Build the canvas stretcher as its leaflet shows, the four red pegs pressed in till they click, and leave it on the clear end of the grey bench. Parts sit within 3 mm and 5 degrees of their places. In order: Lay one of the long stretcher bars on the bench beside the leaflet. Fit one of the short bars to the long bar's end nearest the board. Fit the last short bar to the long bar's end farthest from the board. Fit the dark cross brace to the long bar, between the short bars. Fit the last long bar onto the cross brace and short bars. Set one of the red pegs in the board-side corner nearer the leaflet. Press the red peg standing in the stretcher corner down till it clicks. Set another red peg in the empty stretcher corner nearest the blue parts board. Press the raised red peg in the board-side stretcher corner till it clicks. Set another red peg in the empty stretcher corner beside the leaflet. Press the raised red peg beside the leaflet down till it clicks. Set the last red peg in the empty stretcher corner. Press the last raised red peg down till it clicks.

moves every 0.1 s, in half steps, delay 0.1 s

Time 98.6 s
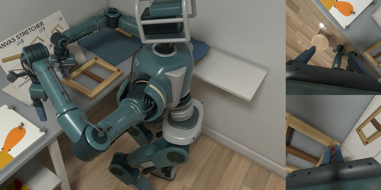C546 R416736506500600500402500481011e471678558 L429680407500600500505500600110e473660356

R503510500
hold
R500502500
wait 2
R500508500
R500512500
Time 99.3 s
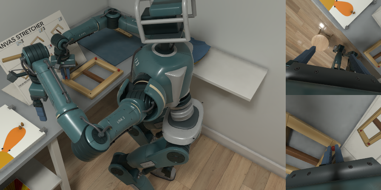C546 R416737506500600500402500481011e471679558 L429680407500600500505500600110e473660356

hold
R500510500500500500510
R500508500500500500509
hold
hold
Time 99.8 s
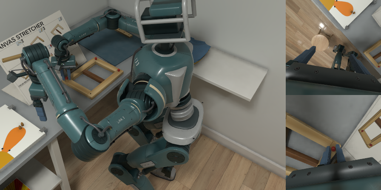C546 R416739506500600500402500481020e471680558 L429680407500600500505500600110e473660356

R500496500
R500488500
R500480500
R500480500
R500486500
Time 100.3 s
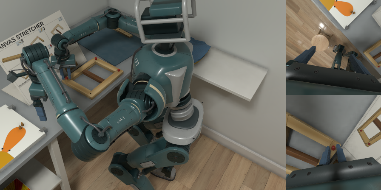C546 R416737506500600500402500481020e471679558 L429680407500600500505500600110e473660356

hold
hold
R500500500500500500480
hold
hold
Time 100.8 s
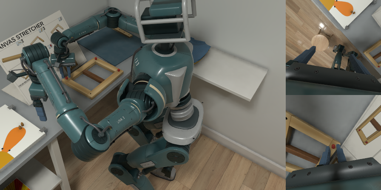C546 R416735506500600500402500481017e471678558 L429680407500600500505500600110e473660356

hold
hold
R500508500
R500514500
R500518500
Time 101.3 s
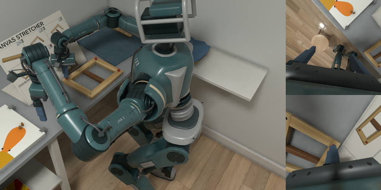C546 R416735506500600500402500481000e471678558 L429680407500600500505500600110e473660356

R500522500
R500524500
R500526500
R500526500
hold
